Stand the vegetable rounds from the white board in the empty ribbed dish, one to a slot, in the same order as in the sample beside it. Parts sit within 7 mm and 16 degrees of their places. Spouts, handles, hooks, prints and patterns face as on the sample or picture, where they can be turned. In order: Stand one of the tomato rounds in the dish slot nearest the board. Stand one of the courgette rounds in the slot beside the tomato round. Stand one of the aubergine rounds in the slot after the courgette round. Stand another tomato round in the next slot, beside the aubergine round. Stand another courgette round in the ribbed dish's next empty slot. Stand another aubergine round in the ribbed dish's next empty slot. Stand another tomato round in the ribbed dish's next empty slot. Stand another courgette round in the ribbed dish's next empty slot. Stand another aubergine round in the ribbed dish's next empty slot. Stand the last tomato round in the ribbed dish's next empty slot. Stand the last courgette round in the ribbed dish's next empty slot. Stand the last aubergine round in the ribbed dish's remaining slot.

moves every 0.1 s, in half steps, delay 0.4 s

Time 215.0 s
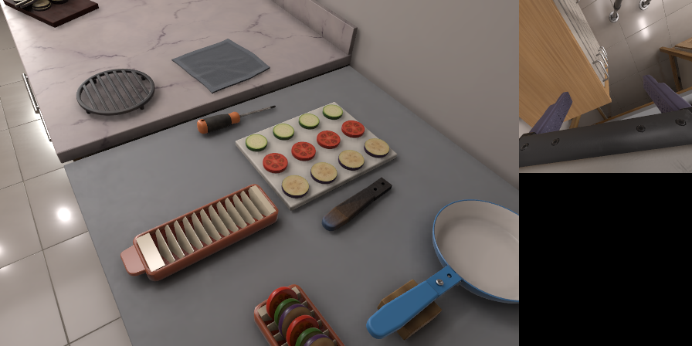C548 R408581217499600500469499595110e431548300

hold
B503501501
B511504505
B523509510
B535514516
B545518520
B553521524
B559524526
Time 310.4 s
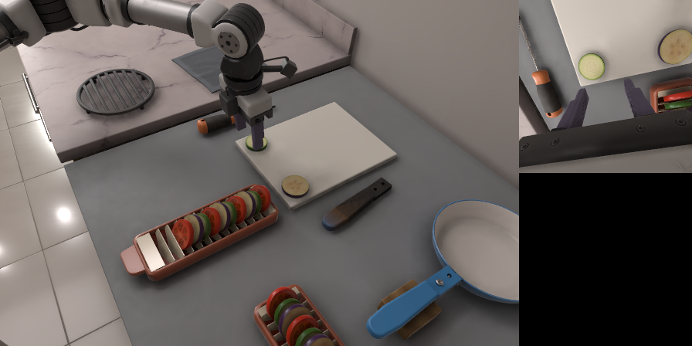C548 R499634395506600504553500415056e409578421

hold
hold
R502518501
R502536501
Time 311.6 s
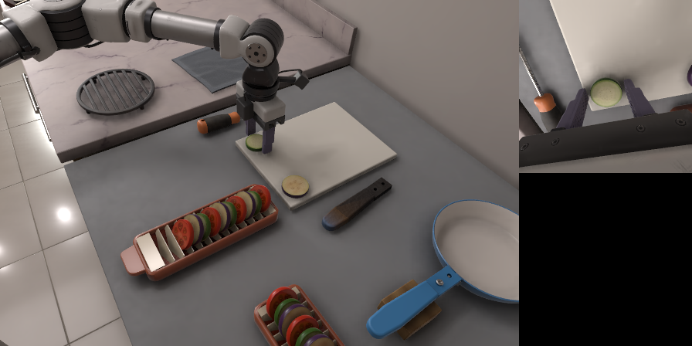C548 R503645402500600500553500415056e414584418

hold
hold
hold
R500488500501500498500
R499476497503500495500
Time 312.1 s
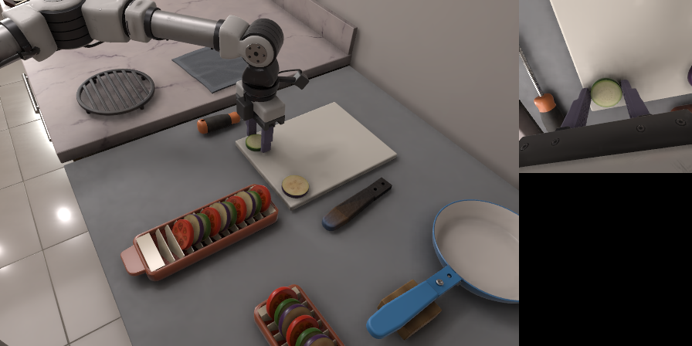C548 R503645402500600500553500415046e414584418

R491460491505500489500
R478452481509500486500
R459460460511500483500
R441474443511500481500
R431482431511500481500e446482529
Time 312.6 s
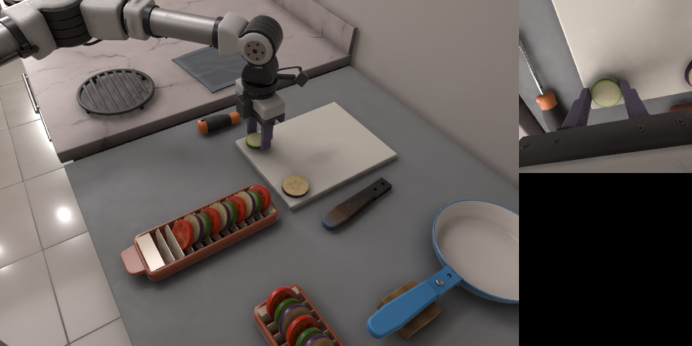C548 R502642401502600502553500415045e412582419

R428484428511500481500e454482522
R427486427511500481500e461482517
R427486427511500481500
R427484427511500481500
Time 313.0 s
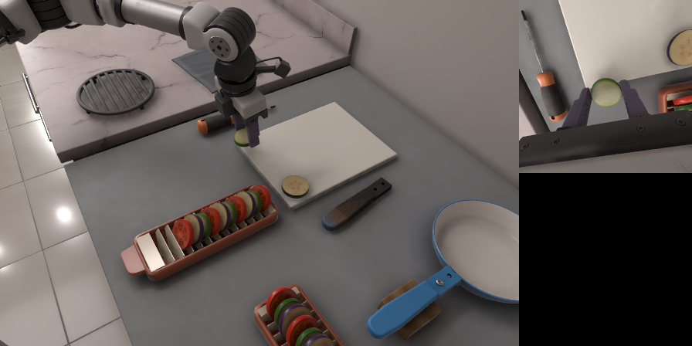C548 R493634392515598510553500415045e401576425

R427486427511500481500
R429488430511500483500
R439488437510500485500
R456490452508500488500
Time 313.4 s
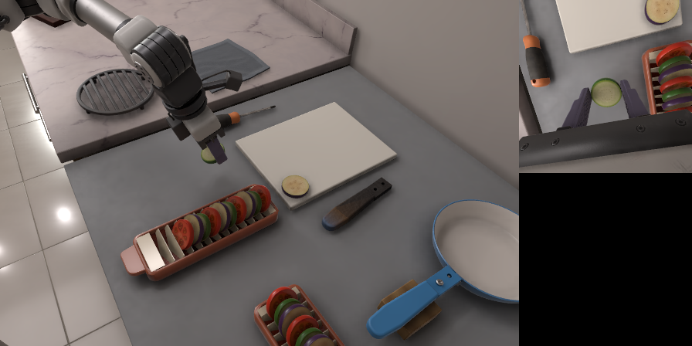C548 R478631377529594518553500415045e394571428

R472494471505500494500
R486498487
hold
hold
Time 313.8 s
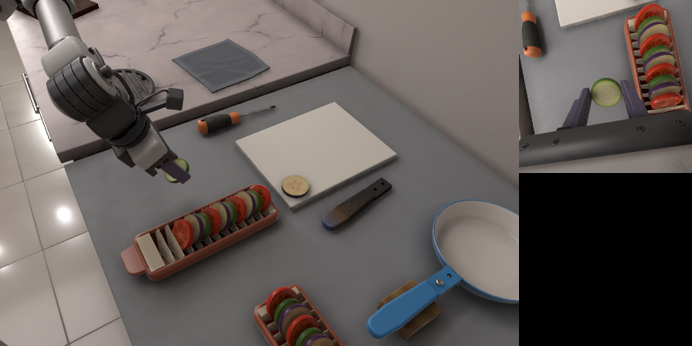C548 R465628364540589524553499415045e395567426

hold
R503502493502500496500
R509502482504500491500
R516504468511500483500
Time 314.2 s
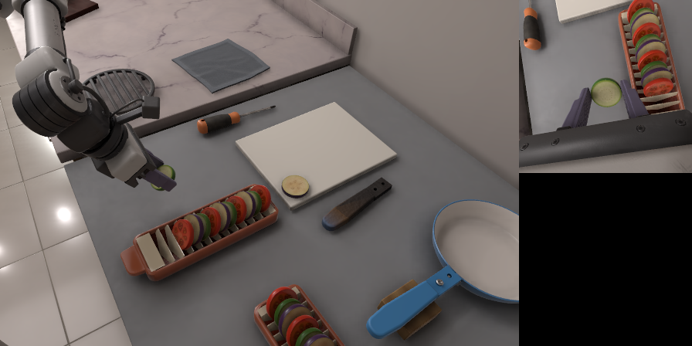C548 R461627360542587527553500415045e397565425

R524506456516500477500
R529508445518500471500
R531506441519500469500
R528506442518500471500
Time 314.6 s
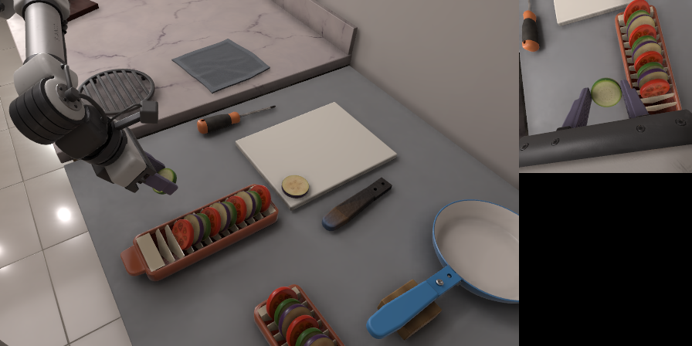C548 R463628357547583530553500415045e402564422

R525508448516500472500
R513516460512500479500
R502526472508500488500
R493532483
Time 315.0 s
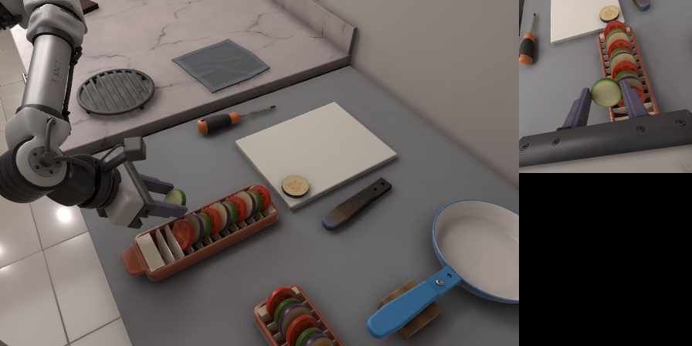C548 R469630346563567540553500415045e420562407

R486534489
R485530490e515512483
R486524491500502500507e511500481
R492514494e507496486
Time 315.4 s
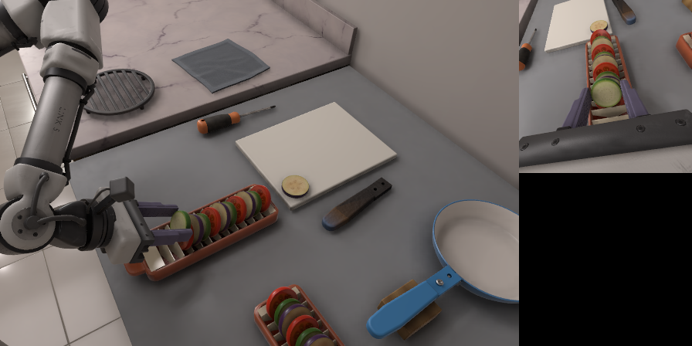C548 R470634339569557544553500415045e430566397

Re503498495
R500502500
hold
hold
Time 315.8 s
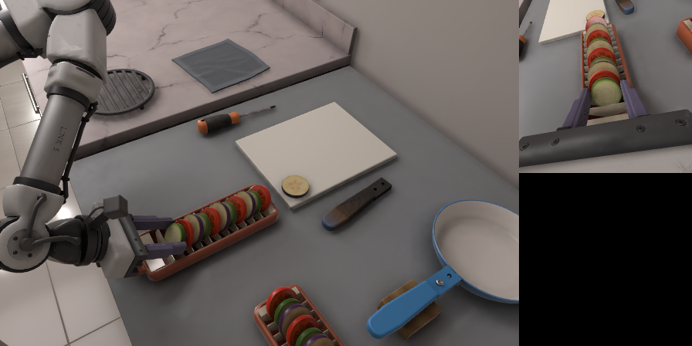C548 R468639338570557543553500415046e433567394

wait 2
R493492497496500503500
R488484492494500508500
R485466490490500515500
R486454491487500523509
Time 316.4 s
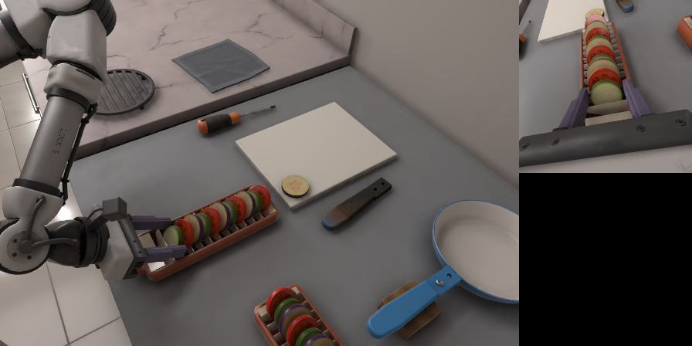C548 R468639338570557543553500415053e433567394

R497452501484500528500
R514458511482500529500
R544474528482500527500
R570488543483500525500
